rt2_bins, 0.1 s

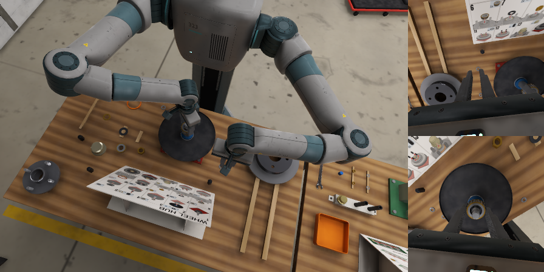R 377 1 141, 0 0 -100, -70 -71 0, 53. L 505 199 202, 0 0 -100, 0 -100 0, 20. Base. Camera 781 140 1044, -39 -6 -92, -29 96 6

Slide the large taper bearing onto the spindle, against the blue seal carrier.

0 128 128 127 128 128 128 170 128 128 128 128 128 128 216 128 128 128
